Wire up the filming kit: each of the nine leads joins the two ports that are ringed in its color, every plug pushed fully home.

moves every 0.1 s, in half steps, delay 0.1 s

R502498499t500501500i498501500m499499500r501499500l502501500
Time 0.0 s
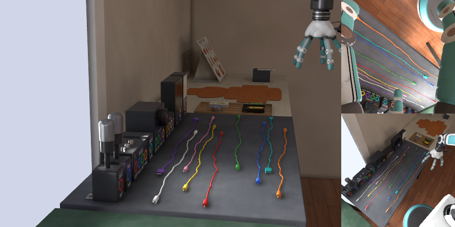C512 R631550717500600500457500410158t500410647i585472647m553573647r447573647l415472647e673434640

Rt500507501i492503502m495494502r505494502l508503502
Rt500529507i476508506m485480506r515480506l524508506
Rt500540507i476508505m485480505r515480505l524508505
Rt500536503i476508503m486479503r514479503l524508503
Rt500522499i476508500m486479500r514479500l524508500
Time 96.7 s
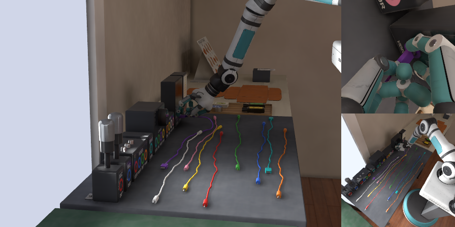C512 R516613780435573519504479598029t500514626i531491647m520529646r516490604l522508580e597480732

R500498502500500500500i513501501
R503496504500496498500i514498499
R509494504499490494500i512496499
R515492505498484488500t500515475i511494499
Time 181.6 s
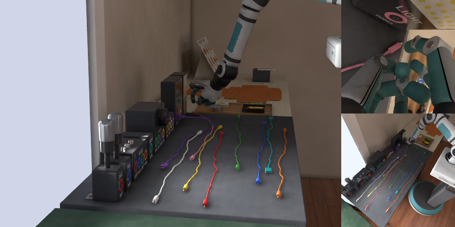C512 R532613833458568560566478572022t500512628i527491647m517523646r514490607l522508583e598479770

R493538518t500516472
R498532509
R498526502t500516475
R500522500
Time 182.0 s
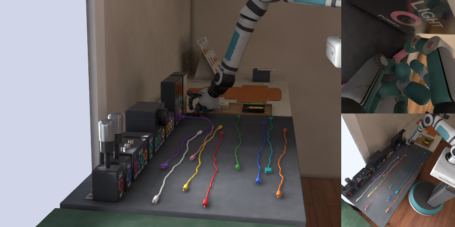C512 R531620836458568560566478572022t500512627i527491647m517523646r514490606l522508582e597487772

R502514500
hold
Rt500516473
hold
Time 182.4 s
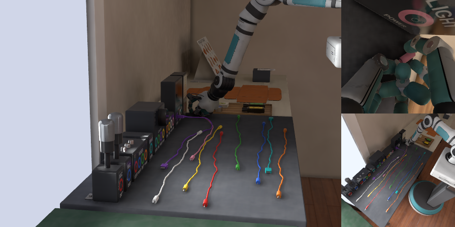C512 R531622836458568560566478572022t500512627i527491647m517523646r514490606l522508582e597489772

hold
Rt500516476i490503500m494492501
Ri490503501
Ri490503500m494492500
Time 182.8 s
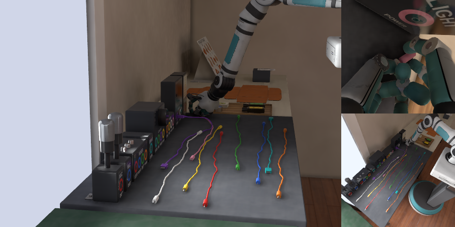C512 R531622836458568560566478572020t500512627i523492647m515520647r514490606l522508582e597489772

Rt500516475i492503499m495493499
Rt500516473i489505497m493489497
Ri488506496m493489497
Ri487507495m493487495
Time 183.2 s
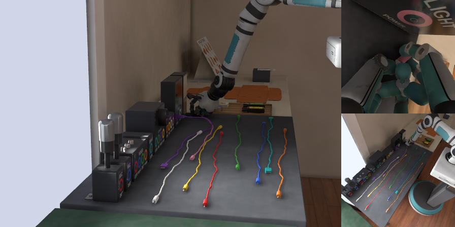C512 R531622836458568560566478572016t500512626i517493648m509515649r514490605l522508582e597489772

Rt500515476i485510493m493483492
Ri485512491m494481489
Ri487513490m497482490
hold
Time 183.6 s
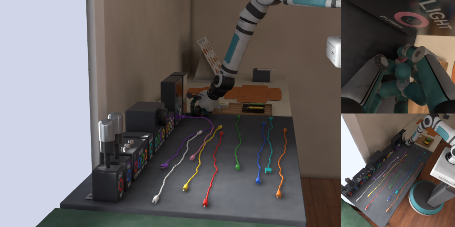C512 R531621836458568560566478572014t500513627i513493648m506514648r514490605l522508582e597489772

hold
hold
R513490493
R522476490
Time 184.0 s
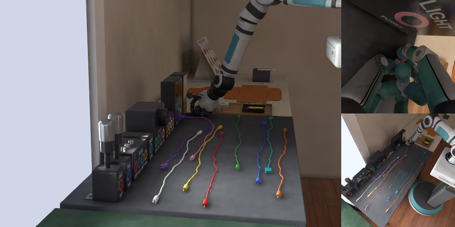C512 R531621836458568560566478572014t500512626i512493647m506514648r514490605l522508581e597489772

R530462488
R538462485500496500500
R546464483500486498500
R550468482500478498500
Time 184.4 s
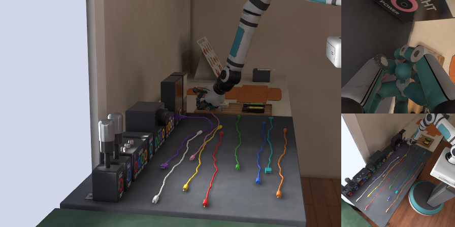C512 R538615833456568559564478574013t500513626i509492645m504513647r514490605l522508581e599480772

R548474483498472498500
R541482482498466498500
R530486486498464498500
R516490489498464498500
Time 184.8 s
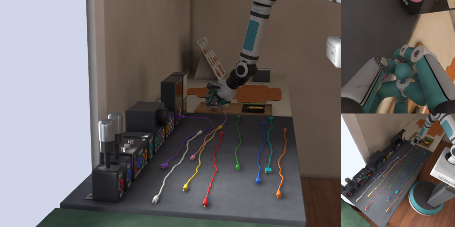C512 R547610829446570547545477586013t500513626i509492645m504513647r514490605l522508581e606471777

R504494491497464496500
R493494493497464496500
R479496496498464498500
R469500498500464498500
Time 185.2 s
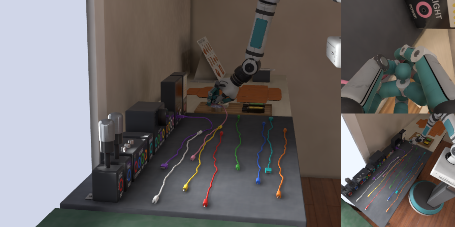C512 R546609827437572530521478595013t500513626i509492645m504513647r514490605l522508581e611468781

R461502499500466498500
R457508500499470496500
R460516502500480498500
R464518503500490500500
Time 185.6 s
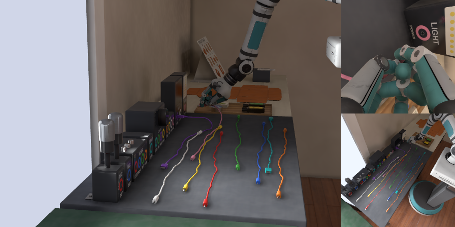C512 R536611827433573514497479598014t500513626i509492645m504513647r514490605l522508581e611475784

R480512502500496500500
hold
hold
hold
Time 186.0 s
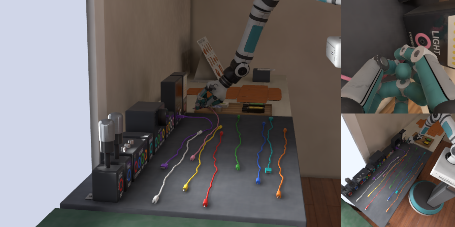C512 R533613827433573513495479598014t500513626i509492645m504513647r514490605l522508581e610477784

Ri510497500m506508500
hold
Rt500515476i510497500m506508500
Ri510498499m507508499
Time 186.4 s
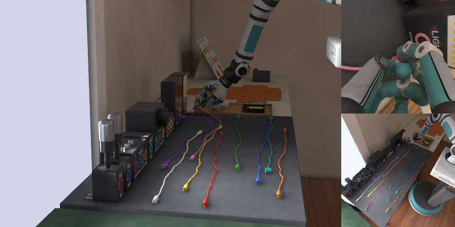C512 R533613827433573513495479598019t500513626i517490645m509520646r515490605l522508581e610477784

Rt500515474i512499500m507506500
Ri508500502m506502501
R500498500i504501502
Rt500515476
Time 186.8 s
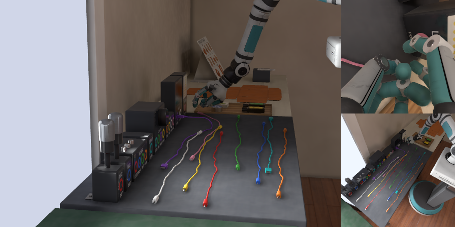C512 R533613827433573513495479598024t500513625i527489646m516524646r515490604l522508581e610477784

hold
R502498498i500501500
hold
Rt500515475
R504494499t500515474
R514480497
R525466493500504500500t500515477
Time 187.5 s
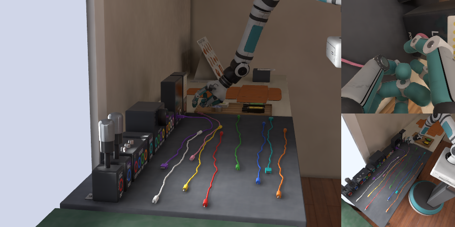C512 R534612827433573513495479598024t500513625i527491646m517524647r515490604l522508581e610476784

R539464491500516502500
R548472487501528504500
R548482485501534504500t500514476
R540490486500536502500t500514475
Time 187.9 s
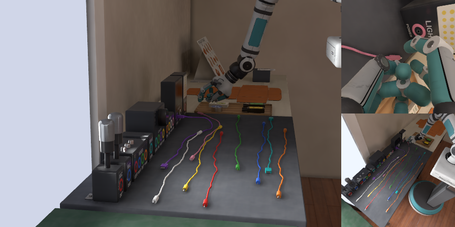C512 R542606825434572522510479597024t500514626i527491646m517524647r515490604l522508581e612467781

R525496491502536502500t500514474
R509498496503536504500
R493504497503538504500t500515477
R480506500503538504500
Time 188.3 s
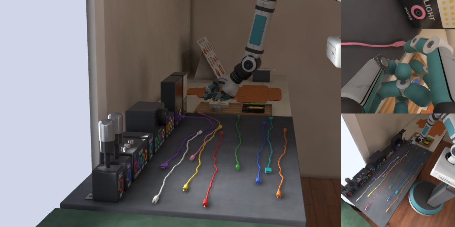C512 R547605824440570538532478592025t500513625i527491646m517524647r515489604l522508580e610465778

R468506504502536502500t500515476
R464506505502532502500
R468504504502526502500
R478502502502520502500t500514474
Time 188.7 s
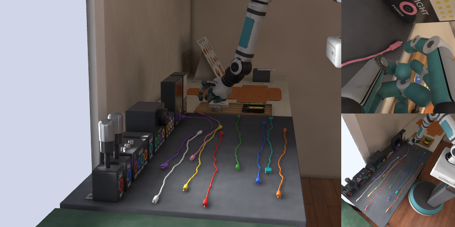C512 R540607826452569555557477579025t500514626i527491646m517524647r515489604l522508580e601470769

hold
R500500500t500514477
hold
hold
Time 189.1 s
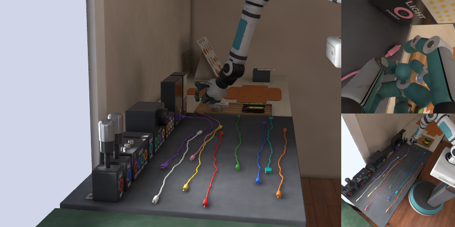C512 R538607826455568558562477575025t500514625i527491646m517524647r515489603l522508580e600471768

Rt500500501r495496507
Rt500478516r493499510
Rt500479512r493499511
Rt500478510r495501510
Rt500483505r498502508
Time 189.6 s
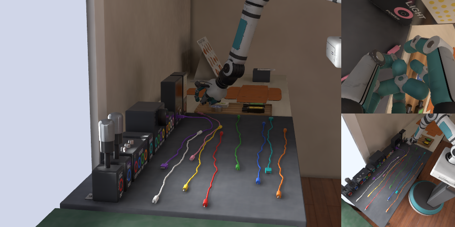C512 R538607826455568558562477575015t500498638i527491646m517524647r509488615l521507588e600471768

Rt500490501r499502507
Rt500496499r499502508
Rt500498500r498502507
Rt500493506r498503507
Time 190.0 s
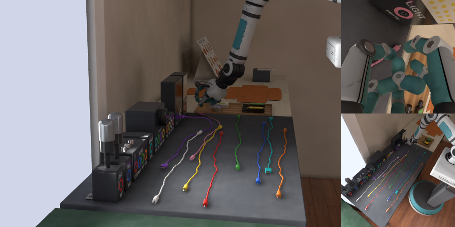C512 R538607826455568558562477575022t500483641i527491646m517524647r507491626l520506592e600471768

hold
hold
hold
Rt500510500r504495491
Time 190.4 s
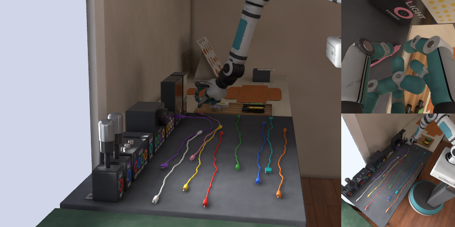C512 R538607826455568558562477575025t500476647i527491646m517524647r505493631l520506593e600471768

Rt500525492r507491486
Rt500532479r507491485
Rt500534469r505494487
Rt500529468r502494489
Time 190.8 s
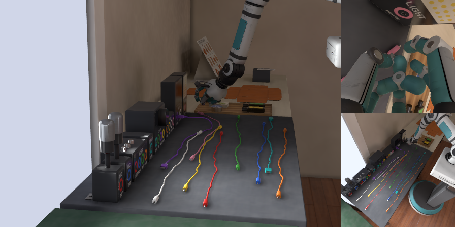C512 R538607826455568558562477575015t500500637i527491646m517524647r512488619l521506591e600471768

Rt500524471r500494489
Rt500522468r498493488
Rr498493488
Rr498493487
Rr498493487
Rr498493486
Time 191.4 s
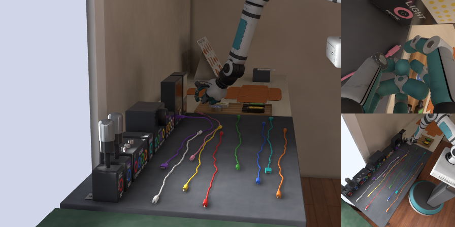C512 R538607826455568558562477575022t500510629i527491646m517524647r514490611l521507586e600471768

Rt500518474r498493486
R502500500500502500500r498493486
R500512508500506500500r498493486
R497526519500508500500r498493485
R496538523500508500500t500517473
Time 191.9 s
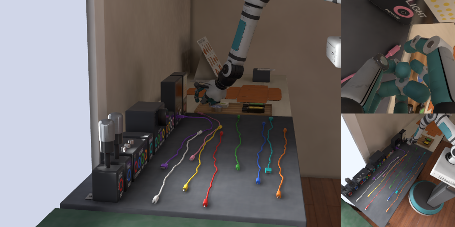C512 R537610828457568560565477573022t500512628i527491646m517524647r514491608l521508584e599474769

R496542523500510500500t500516472
R499538516500508500500
R501532508t500516475
R503528504
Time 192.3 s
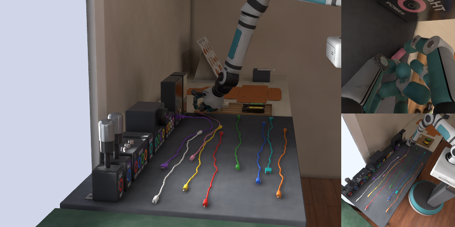C512 R537619832461568562568477569022t500512627i527491646m517524647r514491606l521508582e597483771

R502522502
R502512500
Rt500516474
Rt500516473
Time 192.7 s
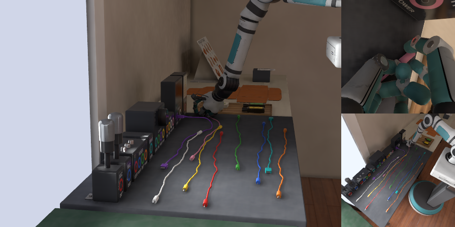C512 R537622832460568562568477569023t500512627i527491646m517524647r514491606l522508582e596486771

hold
Rt500516475
Rt500516476i490503501m494491501
hold
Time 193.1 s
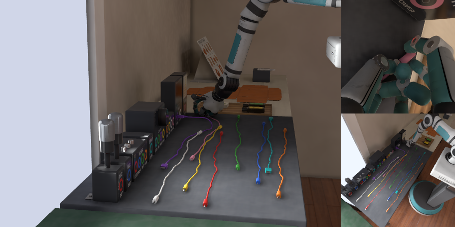C512 R537622832460568562568477569022t500512627i526491647m516522648r514491606l522508582e596486771

Rt500516475i490503501m494491500
Rt500516474i492503499m494492498
Rt500515473i490504497m491487495
Ri487506495m491486494
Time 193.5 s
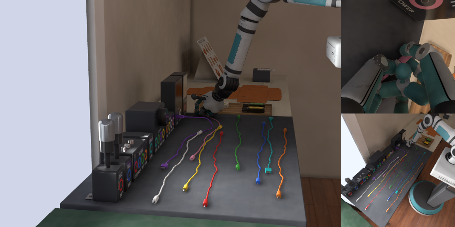C512 R536622832460568562568477569016t500513626i517493648m510516649r514491605l522508582e596486771

Rt500515476i485508493
Ri484511491
Ri485513490
Rt500515475i486514489
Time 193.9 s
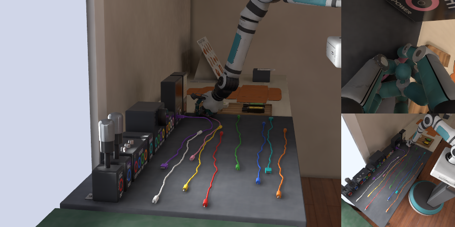C512 R536621833460567562568477569015t500513627i513494648m506515649r514491605l522508582e596486771

hold
hold
hold
R515490493
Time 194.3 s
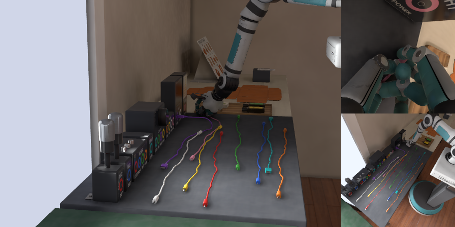C512 R536621832460567562568477569015t500512626i512495647m506516649r514490605l522508581e596486771

R522474490
R530462488
R538460485498496500500
R540464484498484500500
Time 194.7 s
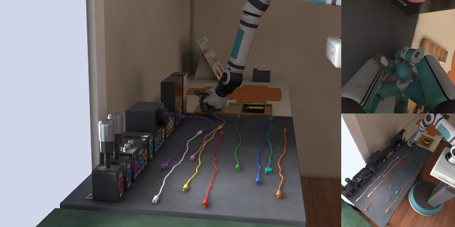C512 R542615830460568561567477570015t500513626i508496645m501517648r514490605l522508581e599477771

R536468487498474498500
R531476490498468498500
R523482492498464498500
R515488493498464498500
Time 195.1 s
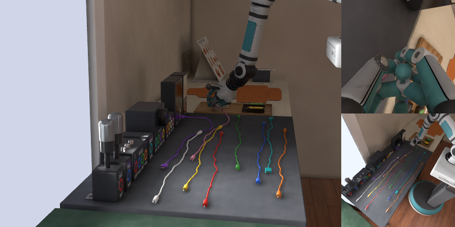C512 R548610827449569551553478582015t500513626i508496645m501517648r514490605l522508581e604471774

R505490495498464498500
R495492497498464498500
R485494499499464496500
R476498503499464496500
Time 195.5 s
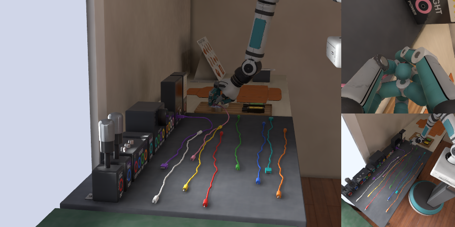C512 R547609826438571533525478594015t500513626i508496645m501517648r514490605l522508581e611468781

R468500504498464498500
R462502503498464498500
R460506504500466498500
R460514505500478498500
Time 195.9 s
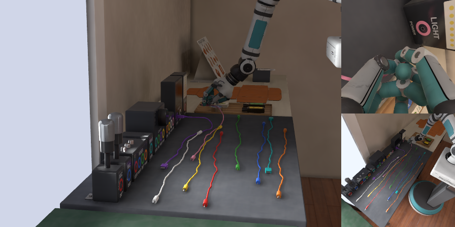C512 R538610826433573516500479598015t500513626i508496645m501516648r514490605l522508581e612473784

R464520505500490498500
R478514500500496500500
hold
hold
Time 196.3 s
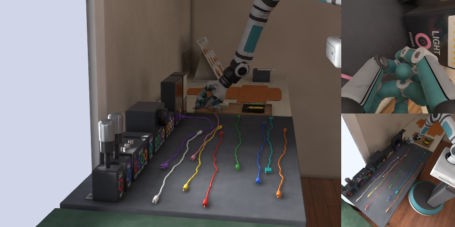C512 R533613827433573512495479598015t500513626i508496645m501516648r514490605l522508581e610478784

hold
hold
hold
R488496500
R474494501
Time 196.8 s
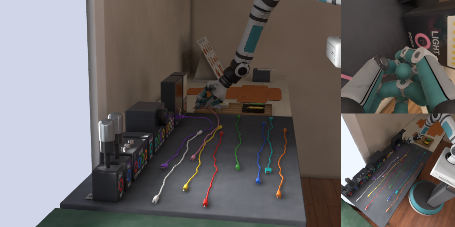C512 R533613827433573512495479598015t500513626i508496645m501516648r514490604l522508581e610477784

R467494500
R471496499500500498500
R480496500
R486496501
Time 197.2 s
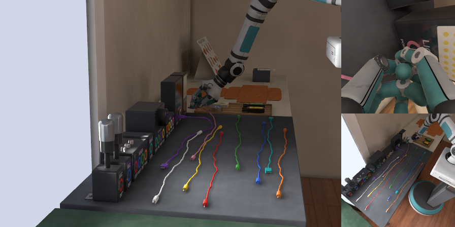C512 R527612827433574512495479598015t500513625i508496645m501516647r515490604l522508581e608479783

R492496500
R496496499
R498496498
R498496498
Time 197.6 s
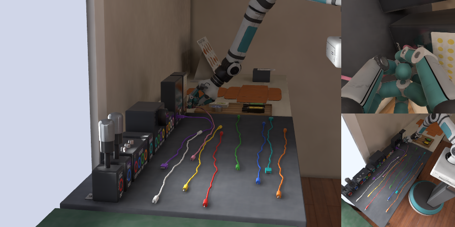C512 R524612828434574512495479598015t500513626i507496644m500516647r515490604l522508581e607480782

R498498500
R496500503
R496500503
R496498499
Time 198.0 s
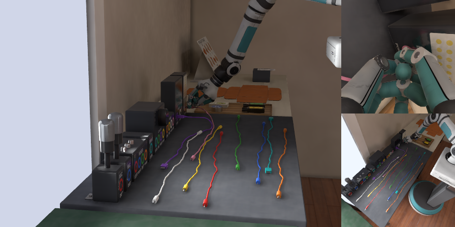C512 R524612828434574512495479598015t500513625i506495644m499516647r515490604l522508581e607480782

R492496500
R488496500
R484496501
R486496503
